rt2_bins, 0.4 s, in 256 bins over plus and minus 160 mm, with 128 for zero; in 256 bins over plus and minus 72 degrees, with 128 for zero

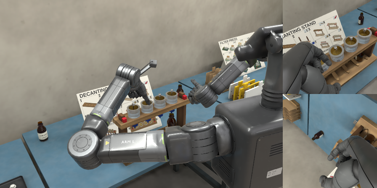R 514 -33 327, 98 -5 20, 17 -35 -92, 22, tips 15 21 124, 16 73 125, 6 44 74, -10 40 66, -21 39 60. L 440 234 347, 0 -42 -91, -100 0 0, 26, tips 15 -18 124, 15 -75 126, 6 -43 74, -10 -41 66, -22 -39 59. Base. Camera -562 572 910, 85 -27 -45, -33 -94 -4

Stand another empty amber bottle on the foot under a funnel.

0 129 127 132 102 138 136 196 128 128 128 128 128 128 128 128 128 128 128 128 128 128 128 128 128 128 128 128 128 186 128 128 128 128 128 128 128 128 128 128 128 128 128 128 128 128 128 128
